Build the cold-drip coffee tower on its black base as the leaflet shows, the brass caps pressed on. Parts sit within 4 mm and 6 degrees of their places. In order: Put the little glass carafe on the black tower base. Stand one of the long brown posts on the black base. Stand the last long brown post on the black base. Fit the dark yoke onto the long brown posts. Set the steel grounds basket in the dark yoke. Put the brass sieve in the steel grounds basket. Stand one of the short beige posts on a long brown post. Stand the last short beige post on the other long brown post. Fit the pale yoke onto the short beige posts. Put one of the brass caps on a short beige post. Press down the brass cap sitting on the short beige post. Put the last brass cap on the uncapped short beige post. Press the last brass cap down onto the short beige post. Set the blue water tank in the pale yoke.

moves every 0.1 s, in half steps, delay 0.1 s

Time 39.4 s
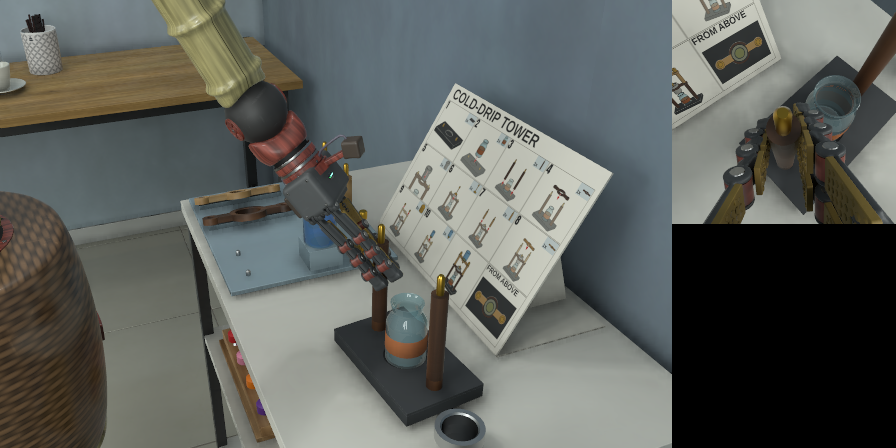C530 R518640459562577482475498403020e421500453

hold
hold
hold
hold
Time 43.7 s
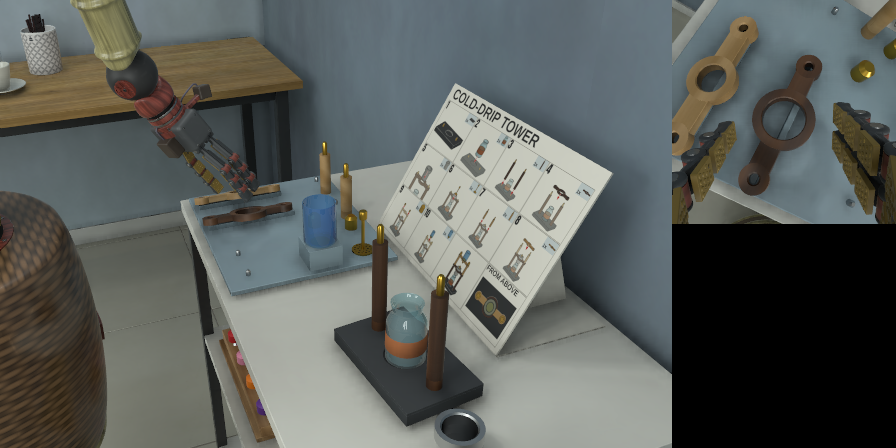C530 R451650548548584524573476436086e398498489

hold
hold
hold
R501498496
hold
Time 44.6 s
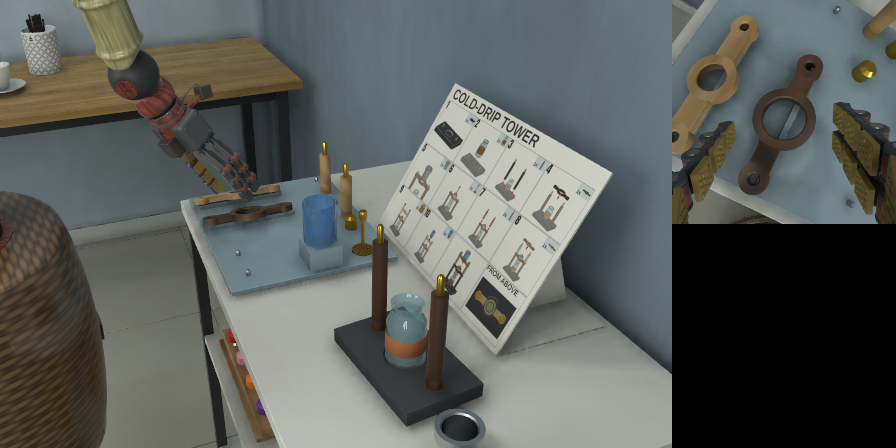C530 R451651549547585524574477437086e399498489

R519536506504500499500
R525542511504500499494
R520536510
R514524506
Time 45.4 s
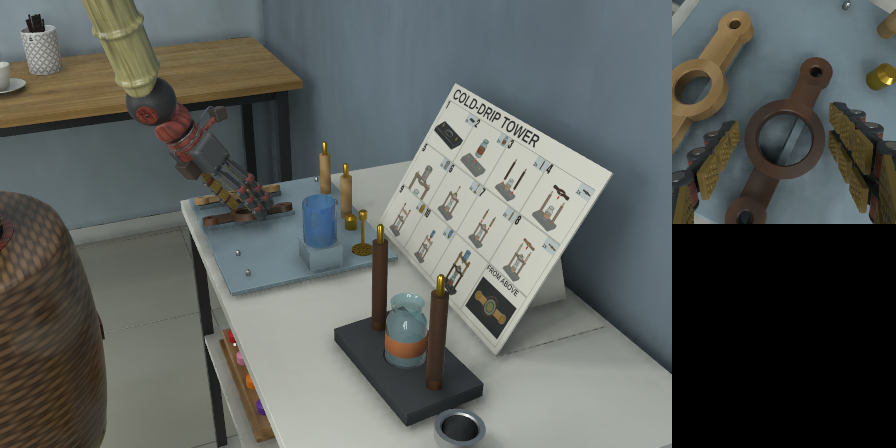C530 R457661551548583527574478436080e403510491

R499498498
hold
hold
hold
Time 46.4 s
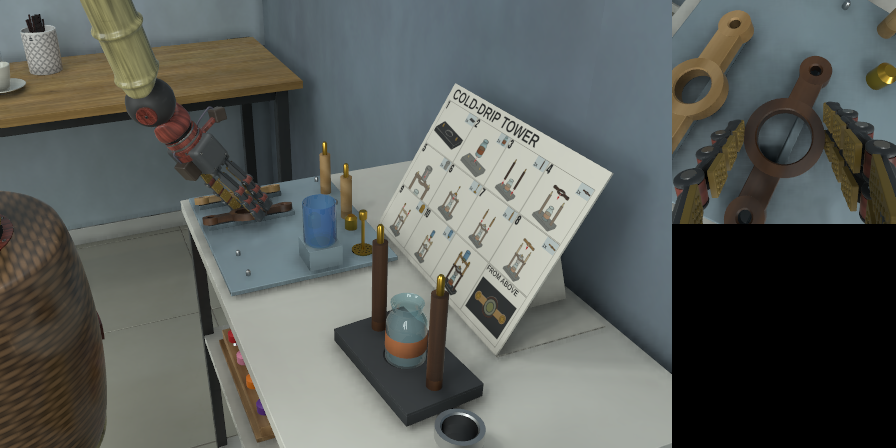C530 R457662551548583527574478436070e402510491

hold
hold
hold
R499478498
R503458495
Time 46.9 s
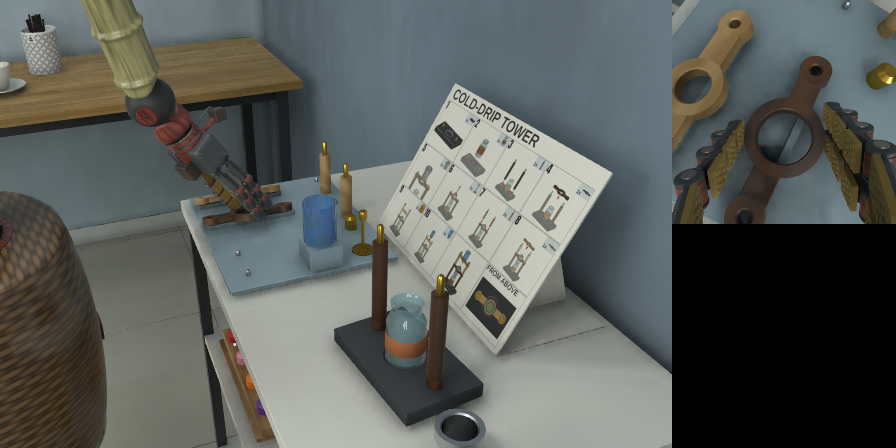C530 R457662551548583527574478436069e402510491

R513438481501506502500
R526432462501512502500
R537424446503520501500
R545424433503526501500
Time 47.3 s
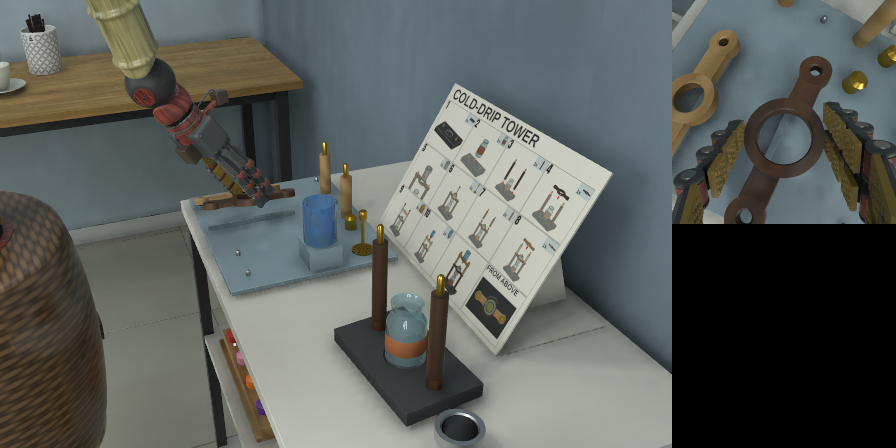C530 R460651548549583526572479433069e402501486

R549422430504528501500
R550424427504530501500
R551426423504532501500
R552430420504534501500
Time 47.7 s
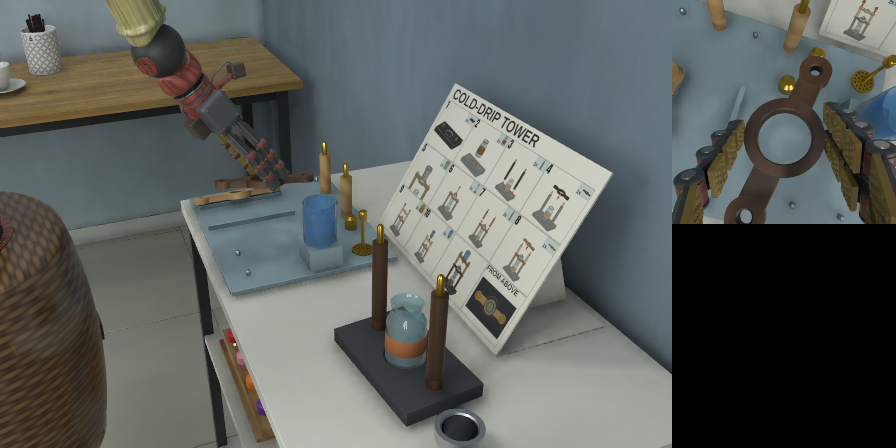C530 R469635534552583520558483420069e402488476

R553436416504536499500
R551442412504538499500
R553446409506538498500
R552448407506540498500
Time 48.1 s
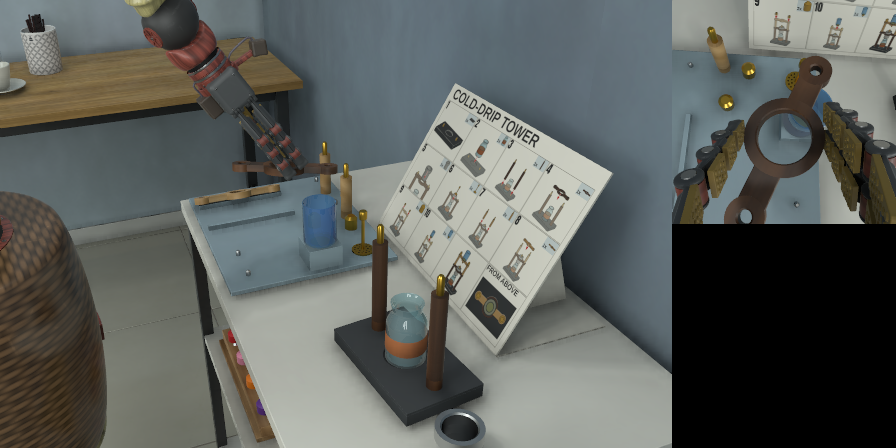C530 R480622517555583510537486408069e402478467

R551452406506540498500
R551456406505540496500
R553460403505540496500
R552462401503540497500
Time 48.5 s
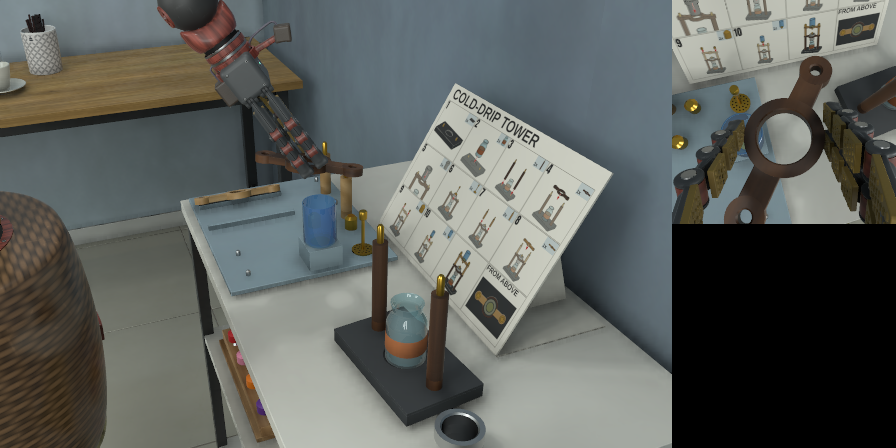C530 R491613498557582499510491401069e402473459

R551466399503540497500
R551468399504540494500
R551472399504540494500
R551476397503538495500
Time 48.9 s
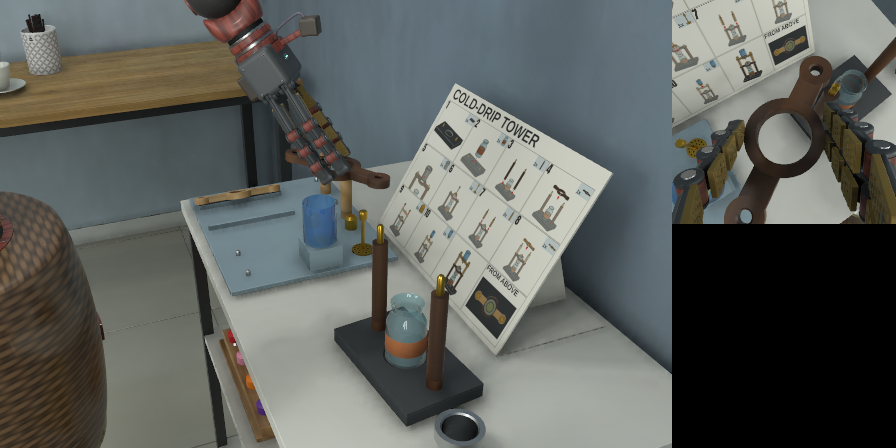C530 R502606478556581486482495402069e403470453

R552482395501536496500
R555490396503536495500
R549506398501534496500
R546522407501530496500
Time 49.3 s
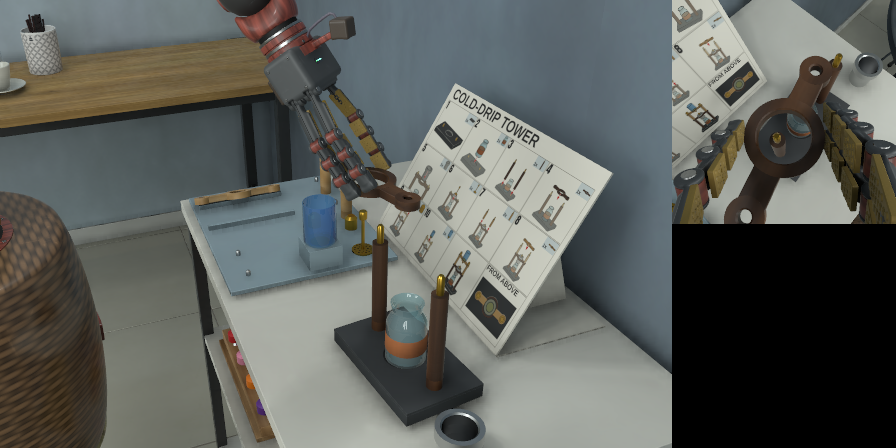C530 R513603457553581474457499409069e409470449

R530532436501520496500
R515534463499512496500
R504520486
R499506496
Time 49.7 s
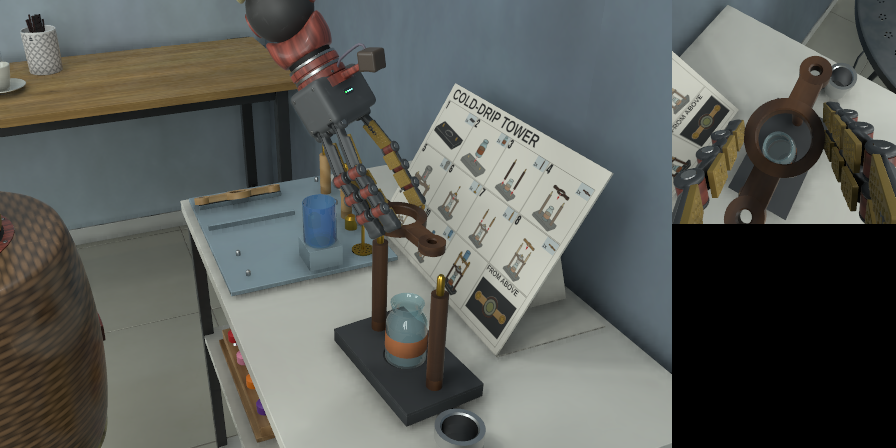C530 R520609442550580467444500417069e417475448

hold
hold
hold
hold
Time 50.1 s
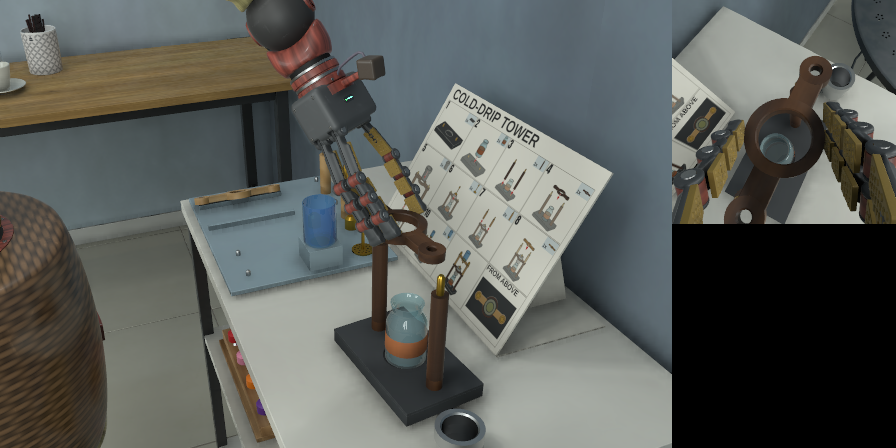C530 R520610442550579466444500417069e418476448

R498498501
hold
hold
R498496501
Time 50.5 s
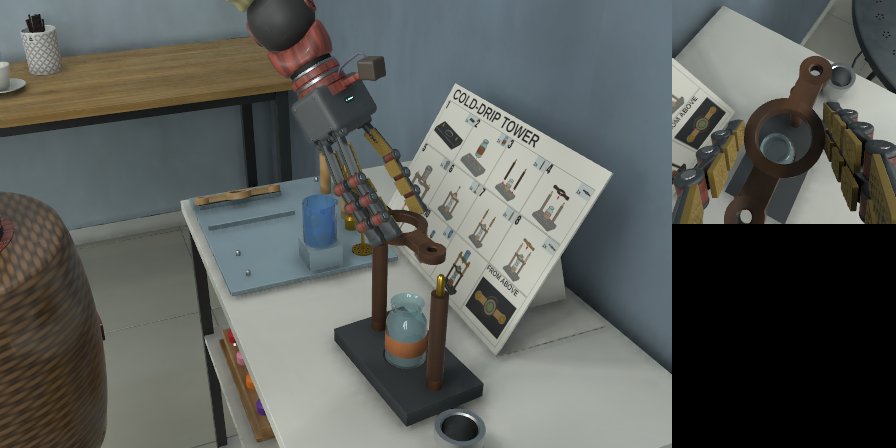C530 R520610442550579466444500417069e418476448

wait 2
R508504504
R515514508501502497500
R518524509
R513528506501502497500
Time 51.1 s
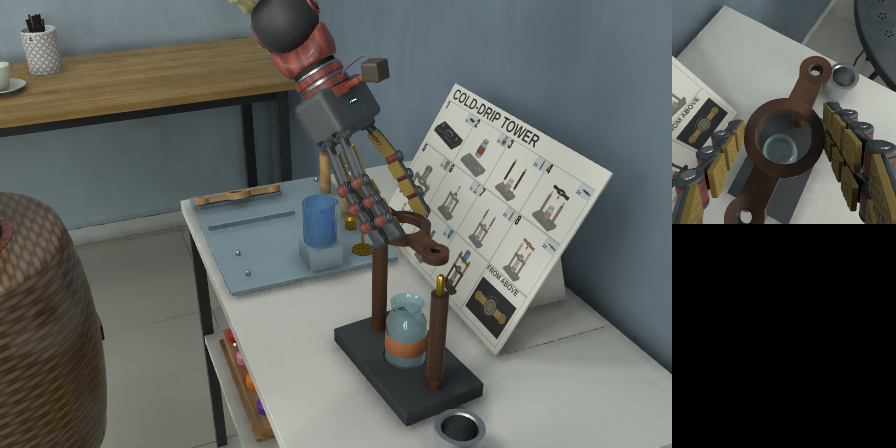C530 R522612443550579466443500418069e421477449

R505526503
R500524500
R496526499
R496530499
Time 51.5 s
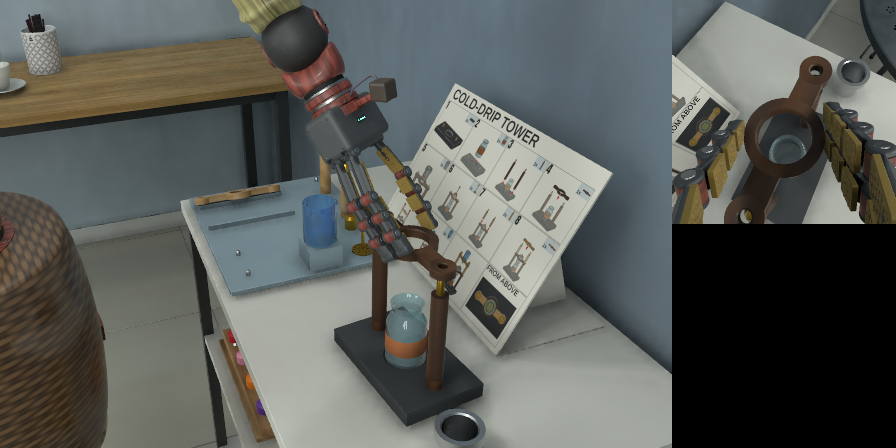C530 R524618444551579465442501418069e425482451

R498528501
R498522501500500500511
R498510501
hold
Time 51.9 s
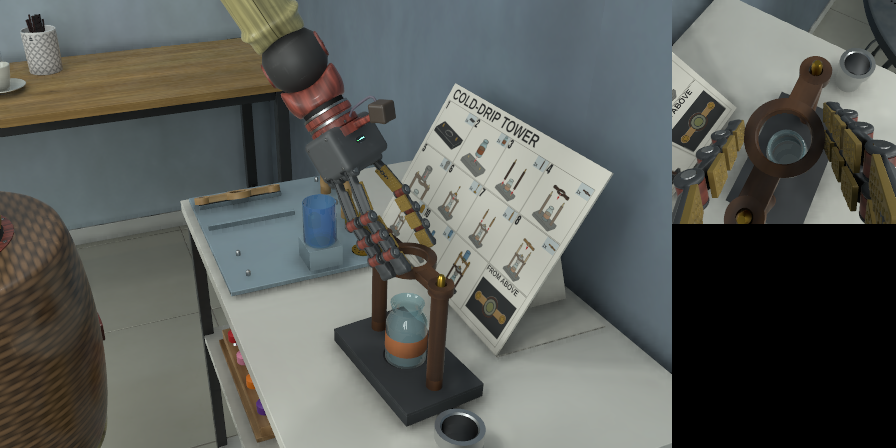C530 R524624444551579465442501418069e428485452

hold
hold
hold
R497496499
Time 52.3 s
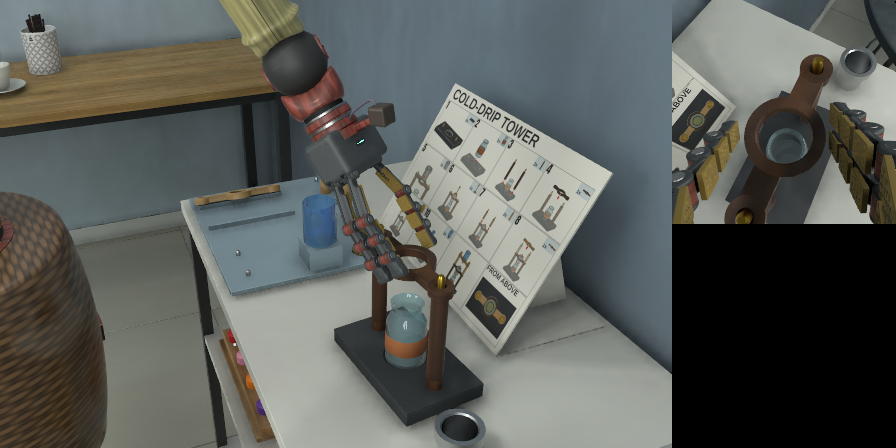C530 R524625444551579465442501418081e428486452

hold
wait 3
R492482502
R487464504
R485440492
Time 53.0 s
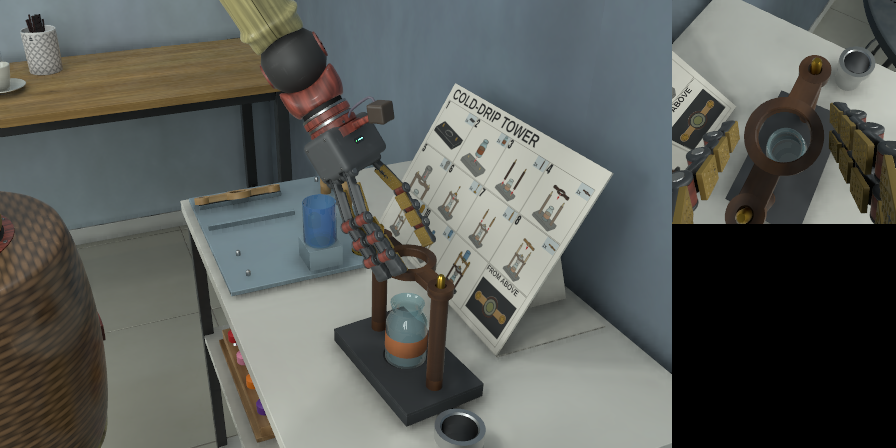C530 R523623445551579466442501418081e427485452

R489430472501502502500
R506438441501504502500
R521462415501506504500
R529492402501506504500
